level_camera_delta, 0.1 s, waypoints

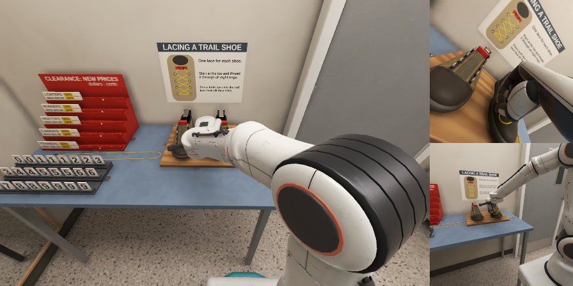R -31 505 654, 18 87 45, -2 -46 89, 0, tips 24 56 155, 27 73 157, 9 62 98, -14 58 87, -30 57 79. Base. Camera 587, 0 63 78, 100 0 0

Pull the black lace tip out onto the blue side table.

R494498489490484500500t500504498i501496497m500500500r500500501l501499501 B500499500
